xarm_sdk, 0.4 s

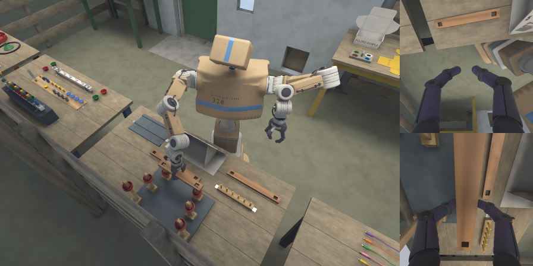R 507 -234 1035, -1 0 -100, -90 43 1, 33, tips 0 -24 145, 0 25 146. L 308 262 1203, 2 4 -100, -53 -85 -5, 20, tips 0 19 146, 0 -18 147. Base. Camera 1080 23 2200, -60 -13 -79, -16 99 -4
right.set_servo_cartesian([507.2, -234.0, 1034.9, 179.4, -0.5, -115.6])
right.set_gripper_position(221)
right.move_thumb(0.0, -24.3, 145.0)
right.move_index(0.0, 25.1, 145.9)
left.set_servo_cartesian([307.7, 262.0, 1203.3, -177.3, 0.1, -31.8])
left.set_gripper_position(138)
left.move_thumb(0.0, 18.7, 145.8)
left.move_index(0.0, -18.3, 146.8)
base.move(0.0, 0.0, 0.0)

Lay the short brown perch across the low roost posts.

right.set_servo_cartesian([511.7, -235.1, 1033.0, 179.7, -0.5, -115.6])
right.set_gripper_position(120)
right.move_thumb(0.0, 9.1, 128.3)
right.move_index(0.0, -22.0, 118.0)
left.set_servo_cartesian([307.7, 261.9, 1203.3, -177.4, 0.1, -31.8])
left.set_gripper_position(141)
left.move_thumb(0.0, 19.0, 145.8)
left.move_index(0.0, -18.6, 146.9)
base.move(0.1, 0.1, 0.0)
